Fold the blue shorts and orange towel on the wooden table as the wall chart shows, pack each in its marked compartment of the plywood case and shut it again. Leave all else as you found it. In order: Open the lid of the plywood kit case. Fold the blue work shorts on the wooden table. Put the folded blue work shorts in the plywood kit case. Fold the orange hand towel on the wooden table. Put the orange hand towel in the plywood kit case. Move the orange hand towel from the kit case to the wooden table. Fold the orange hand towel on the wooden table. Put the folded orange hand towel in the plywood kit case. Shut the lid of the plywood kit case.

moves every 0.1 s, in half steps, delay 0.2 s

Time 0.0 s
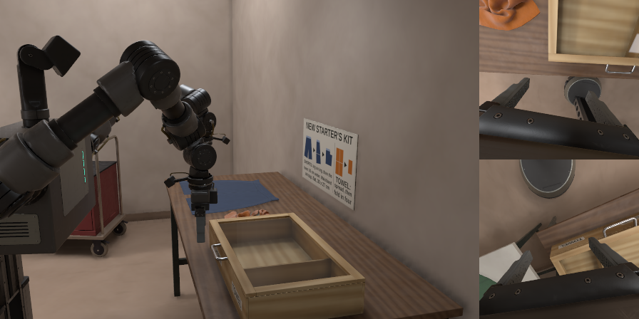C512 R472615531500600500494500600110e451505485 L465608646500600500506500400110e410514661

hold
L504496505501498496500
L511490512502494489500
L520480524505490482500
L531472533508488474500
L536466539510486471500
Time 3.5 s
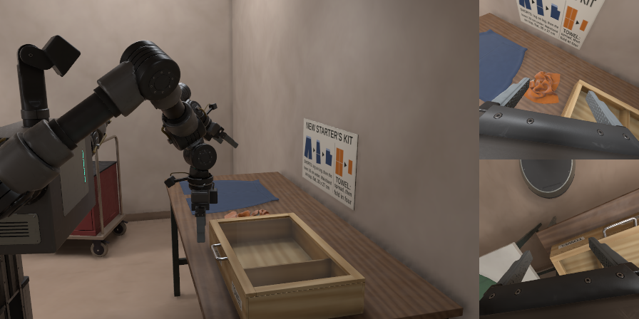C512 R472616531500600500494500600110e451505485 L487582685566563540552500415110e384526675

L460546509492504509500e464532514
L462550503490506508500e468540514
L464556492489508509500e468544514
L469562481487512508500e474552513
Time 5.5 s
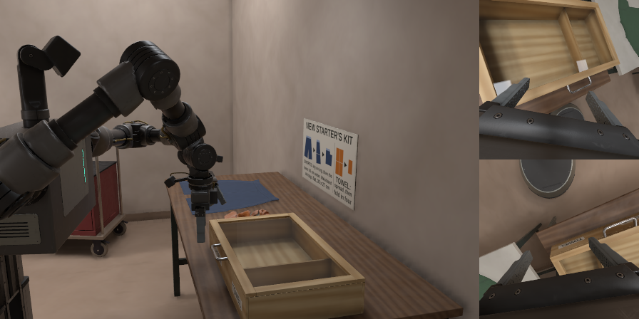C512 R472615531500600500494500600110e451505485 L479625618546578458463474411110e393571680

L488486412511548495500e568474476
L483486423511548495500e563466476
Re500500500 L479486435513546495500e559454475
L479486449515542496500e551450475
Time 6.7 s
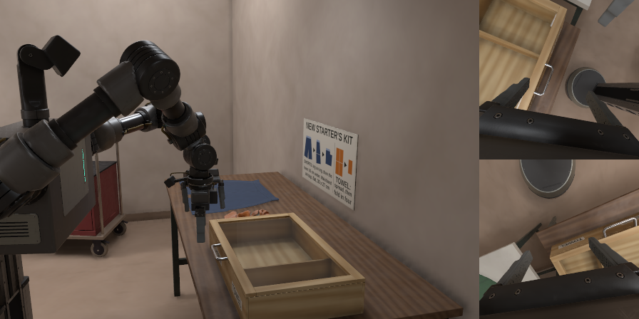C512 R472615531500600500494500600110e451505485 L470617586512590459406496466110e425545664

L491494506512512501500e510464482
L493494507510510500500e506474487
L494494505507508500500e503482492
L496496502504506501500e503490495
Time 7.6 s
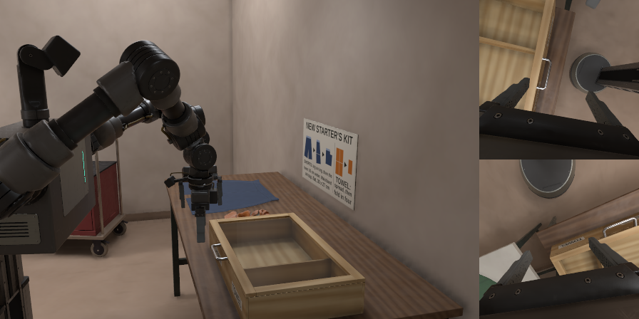C512 R472615531500600500494500600110e451505485 L467615588507594467403500477110e427537661

B500500502
B502500510
B505500522
L501500503 B507500535
L501502506 B509500546
R499500504 B511501556
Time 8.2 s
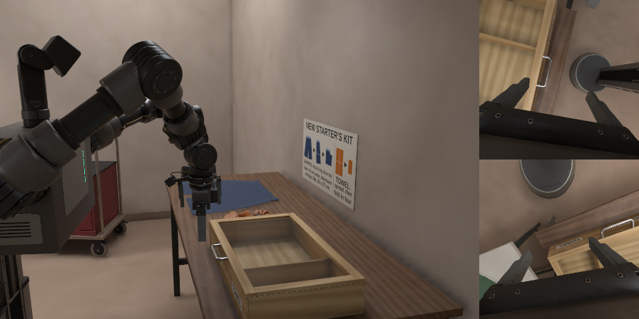C512 R472615534500600500491500600110e453505488 L466615591509594467403500474110e424537663

L496500502 B513501565
B514501571
B516501575
R499500502 L499500502 B516501577
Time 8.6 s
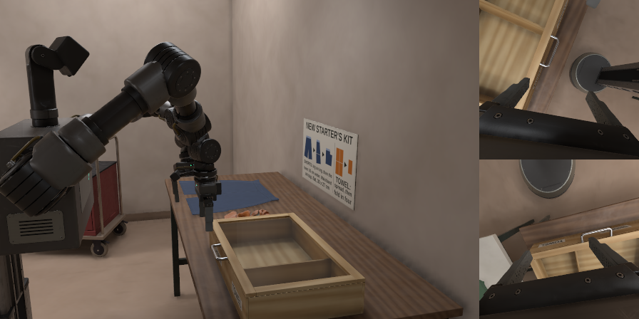C512 R473615553500600500476500597110e461505504 L458616608514594469409500459110e405537672

B516501579
L499500502500498500500 B515501577
B515501574
B514501568
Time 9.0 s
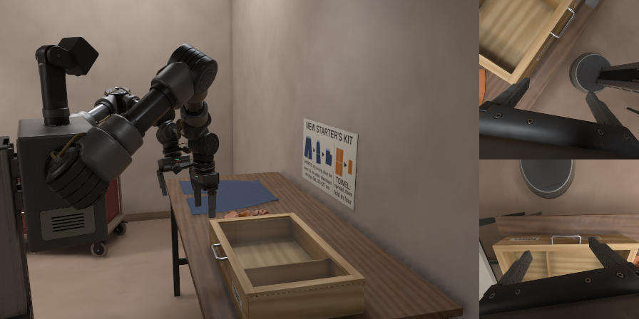C512 R470616580500600500454500589110e469505529 L443616630520594472420500440110e376537680

B512501558
L502498497 B510501550
B508501541
L502498497 B506500528
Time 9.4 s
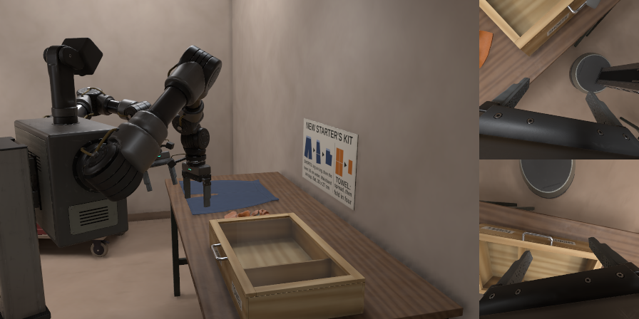C512 R461616603500600500437500578110e471505552 L424616646526594477435500424110e350537682

R501498496 B503500516
R503498495 L504500498500502500500
hold
R502500497
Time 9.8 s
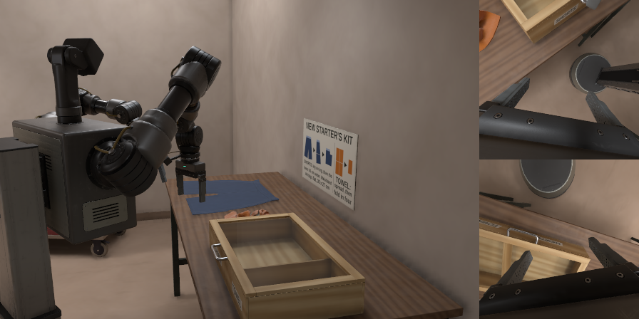C512 R456615612500600500430500572110e471505563 L416615652528594480442500419110e338537680

hold
hold
hold
hold
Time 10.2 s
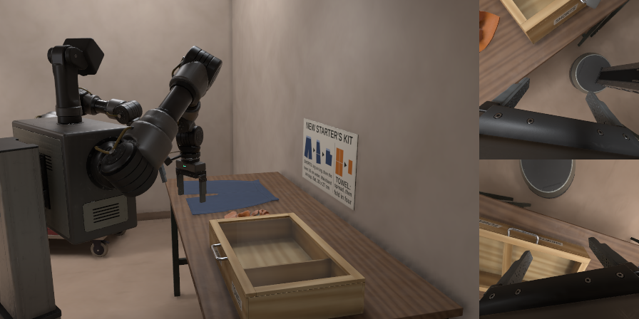C512 R457615611500600500430500572110e471505562 L416615651528594480441500419110e338537680

hold
R501504496502506501500
R503508492504514501492e523510494
R506512487506524502500
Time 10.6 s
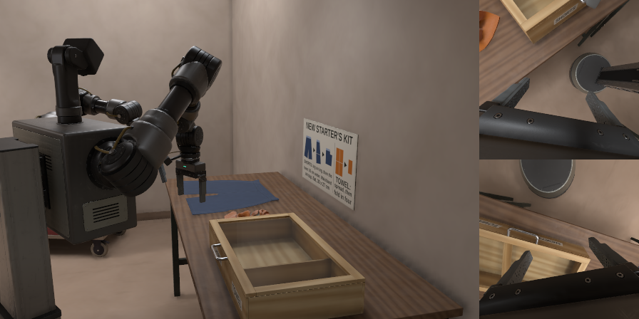C512 R456615611500600500431500572110e471505562 L416615651528594479441500419110e338537680

R509514484507532500487
R510516482509536501500
R509518484509536501495
R509518484509534501500
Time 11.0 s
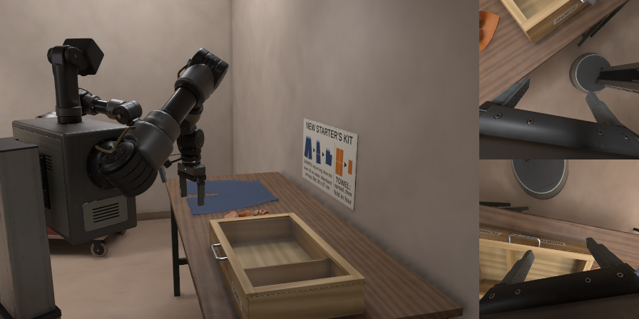C512 R458618609500600504442497581097e476507561 L416616652528594479441500419110e338537680

R509518484509534501495
R510516482509536501500
R510516482509536501495
R510518482509534501500
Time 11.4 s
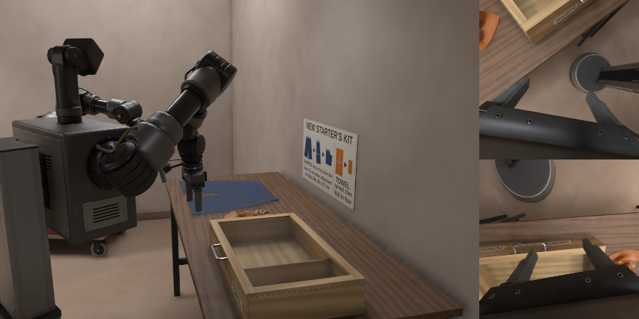C512 R459621606500600510463491593087e482509559 L416615652528594479441500419110e338537680

R510518482509534501495
R510518482509536501500e523518494
R510516482507536500495e522518496
R510516482507534500500e527526497
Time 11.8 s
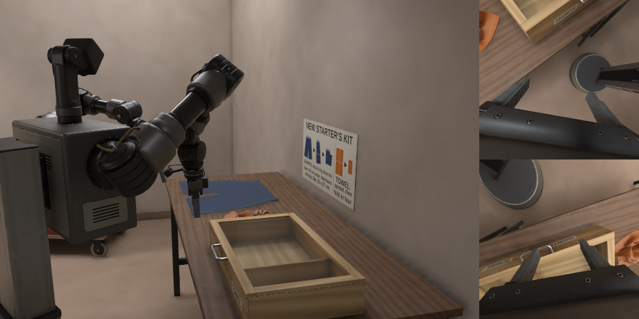C512 R461625603503599516487485598077e486511557 L416615651528594479441500419110e338537680

R510516482509534501495e529530496
R510518482509534501500e524526497
R511518484509536501495
R510518482509536501500
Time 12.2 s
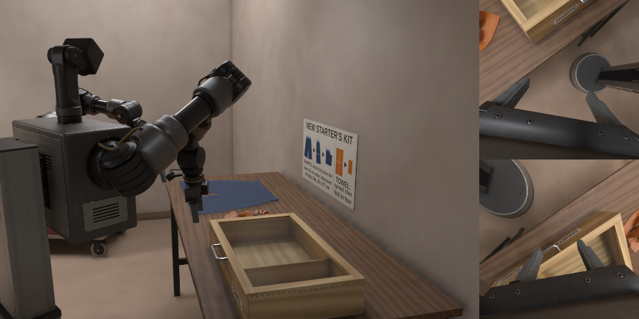C512 R464628599507598521515478597067e493517556 L416615652528594479441500419110e338537680

R510516482509534501495
R511518481507534500500
R511518481509536501495
R510516482509534501500
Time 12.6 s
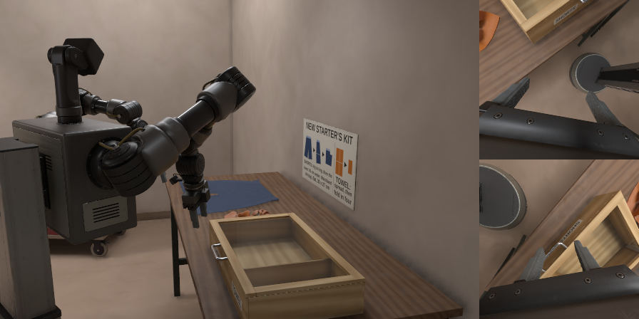C512 R465632596511596524535474590057e494520556 L416615652528594479441500419110e338537680

R511516481509534501494
R511518481507534500500
R511518481507536500495e497522515
R510516482509536501500e508532510
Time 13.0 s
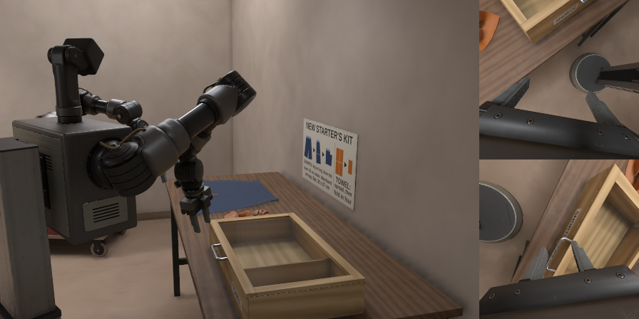C512 R468635592516595527556469577046e494522558 L416615651528594479441500419110e338537680

R510516482509536501495e510536510
R513518482509534501500
R512518479509534501495
R511516481507534500500
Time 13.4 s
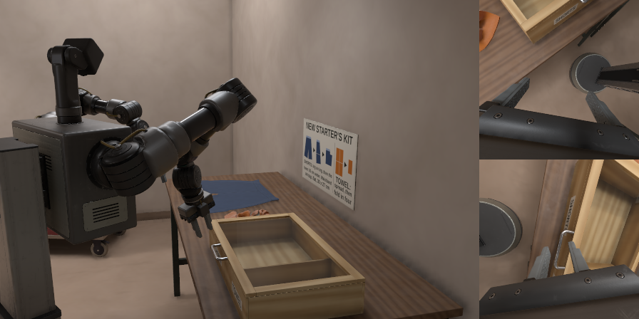C512 R470638589522594527573466559036e495528560 L416615652528594479441500419110e338537680

R509518480507536500495e492524519
R511522484510536500500e494532520
R516530487509534501500e504546512
R521548498504522501500e523570502
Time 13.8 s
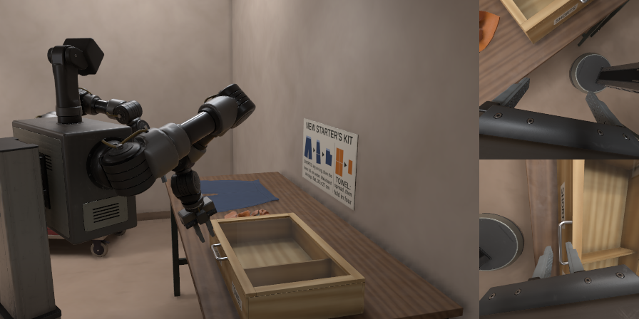C512 R472643584528592526586463534026e494534564 L416615652528594479441500419110e338537680

R523564509
R524564514501502498500
R520552514e526564487
R510528507e517540490
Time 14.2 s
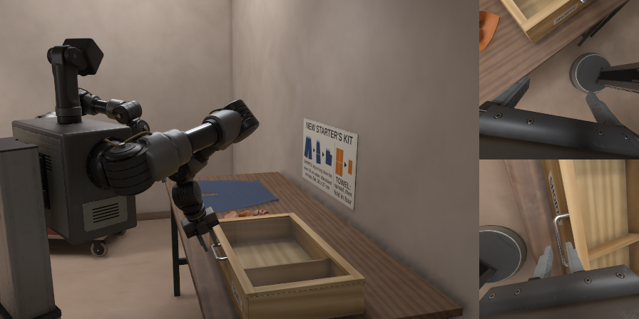C512 R476651584531592525590463522026e498545564 L416615651528594480441500419110e338537680

R503510502
hold
hold
hold
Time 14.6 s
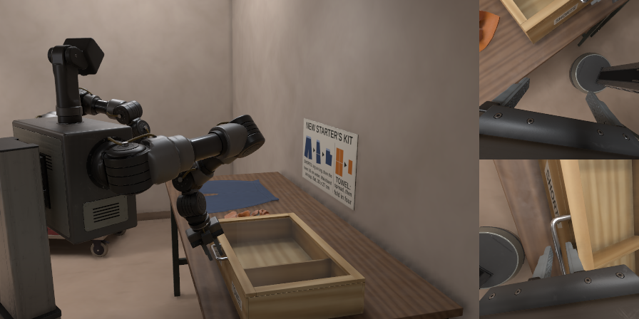C512 R478658586532591526590462521026e501553562 L416616651528594479441500419110e338537680

R500500500500500500474
hold
hold
hold
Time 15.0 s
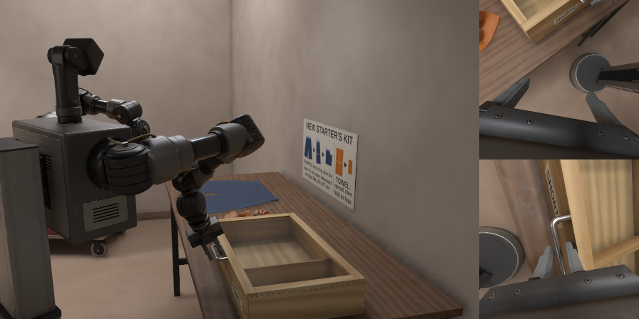C512 R478658586532591526590462521021e501553562 L416615652528594479441500419110e338537680

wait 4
R498494499
R498486499
R498470499501502498500
R500456500501502496500
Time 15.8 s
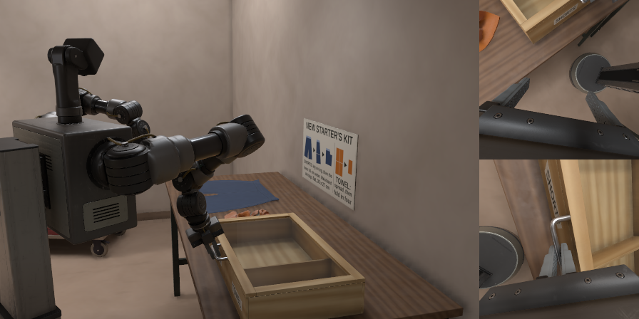C512 R479658586532591526590462522010e501552562 L416616652527594479441499419110e338537680

R503438499502502494500
R507426500503502492500
R511414502503502492500
R515410503502502489500
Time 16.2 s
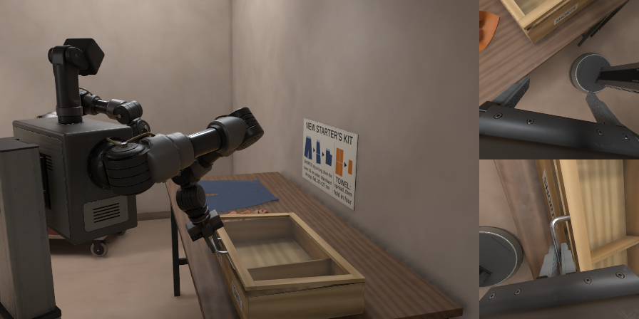C512 R479649586534590526589460522010e499542562 L416616652527594479441499419110e338537680

R521408505502502489500e483414479
R525410505502500489500e487416469
R530412506504500491500e493422461
R534412507504500491500e495428455
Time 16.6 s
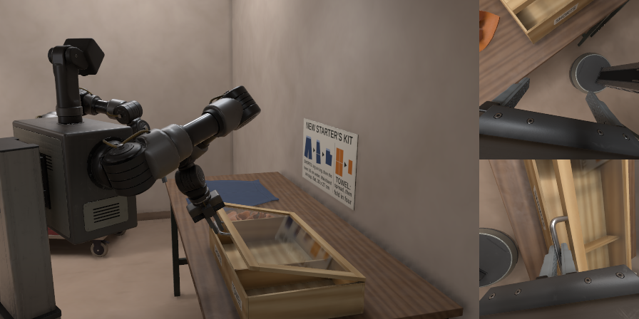C512 R482634587539588527587455521010e497530559 L416616652527594479441499419110e338537680

R539414507504502491500
R543416508502502489500
R549418510502502489500e498442447
R551422511504502488500e486436449
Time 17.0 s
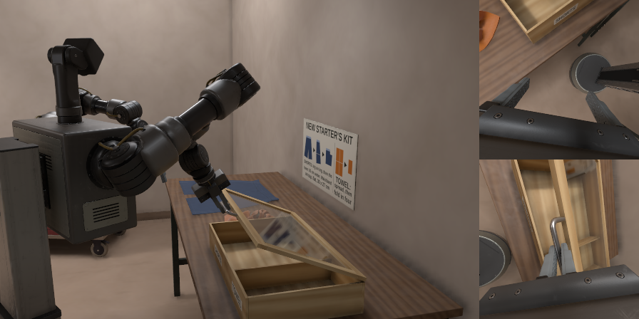C512 R488616588544585529584450521010e497515550 L416616652528594479441499419110e338537680

R555424511505500489500e486442447
R561426513504500491500e495456443
R566430514502502489500
R567432515502502489500
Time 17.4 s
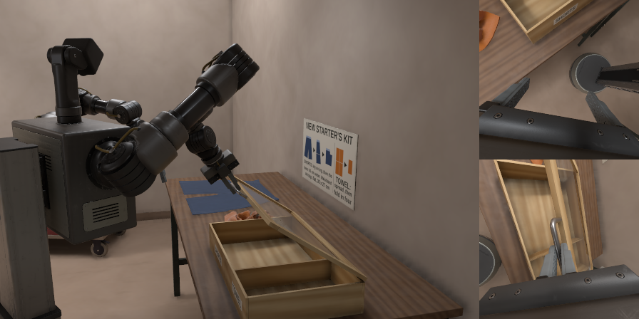C512 R498599591550581530580443520010e496501536 L416615652528594479441500419110e338537680

R570436514502500489500
R572440516504500491500
R576442516502500489500
R578446517502500489500
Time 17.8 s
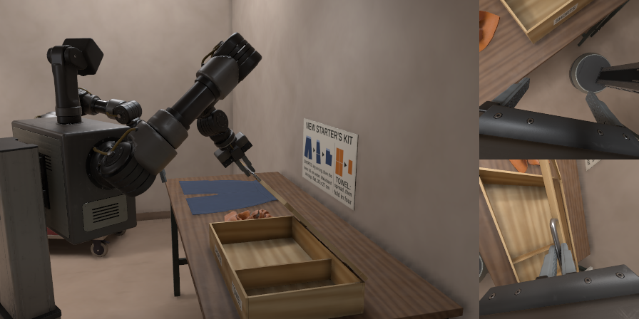C512 R509587593554578531577439519010e497498529 L416615651528594479441500419110e338537680

R580450519502502489500
R581454517502502489500
R582458518502500489500
R584460519502500489500
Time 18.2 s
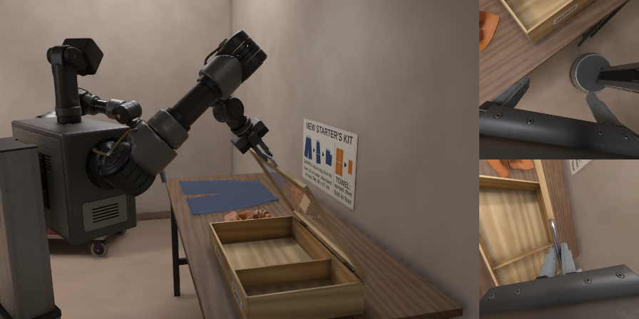C512 R524576597559574532573434518010e500498523 L416615651528594480441500419110e338537680

R584464519502500489500
R584468519502500489500
R586472520504500488500e523526502
R586476520504500488500e529538503
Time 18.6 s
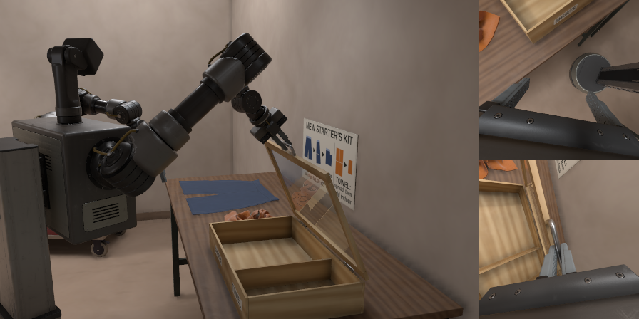C512 R540567601563570533569430516010e502500521 L416615651528594480441500419110e338537680

R588480520502500489500e530542506
R587484519501500491500
R576488516501500491500
R563492514501498491500
